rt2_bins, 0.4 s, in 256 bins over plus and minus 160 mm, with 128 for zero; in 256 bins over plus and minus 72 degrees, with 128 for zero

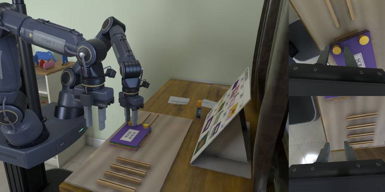R 459 -238 160, -1 0 -100, 100 -6 -1, 36. L 457 31 46, 0 0 -100, 88 -48 0, 36. Base. Camera 837 -817 510, -33 88 -35, 93 36 1

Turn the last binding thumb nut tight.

0 128 128 128 128 128 128 172 127 130 141 128 128 128 172 128 128 128
